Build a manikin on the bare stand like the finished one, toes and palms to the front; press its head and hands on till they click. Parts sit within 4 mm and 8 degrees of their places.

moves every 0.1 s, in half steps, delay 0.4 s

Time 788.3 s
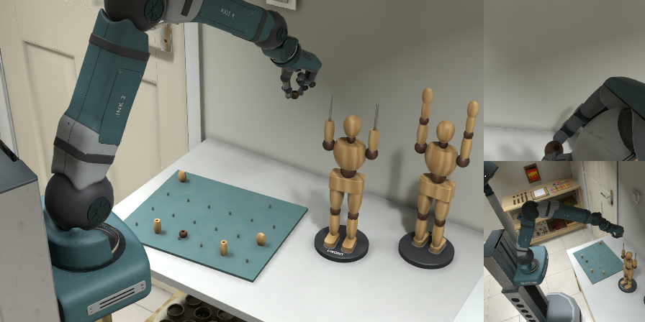C532 R525701645488596525590500544007t515530625i516559626m507544565e451616557

R519504483
R504510496500500500500
R500506498500500500500
hold
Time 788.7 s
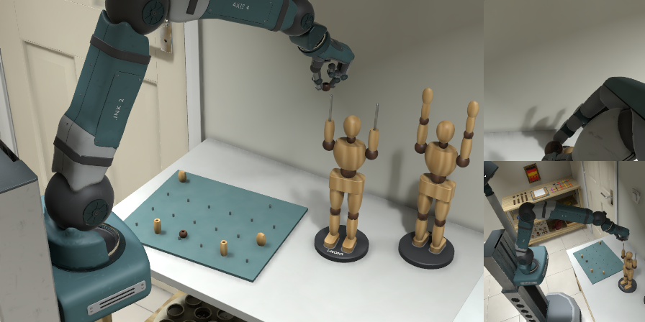C532 R540690632491596526595500532007t515530625i516559626m507544565e453615552

hold
R497502508
R495506514500498500500
R497510512
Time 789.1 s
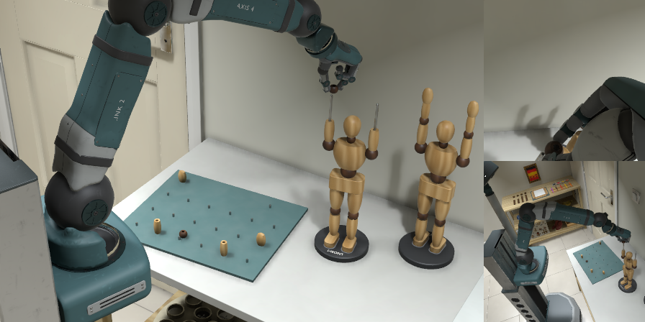C532 R543690630491596526595500531007t515530625i516559626m507544565e454615552

R500512504
R502510500
R502508500
R502510500
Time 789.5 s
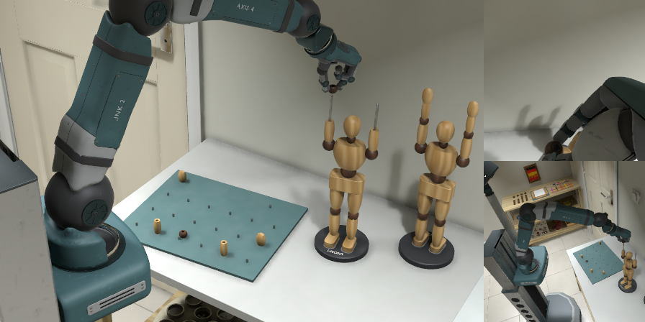C532 R542691631491596526595500531007t515530625i516559626m507544565e454616553

R500512500
R500508500
hold
hold
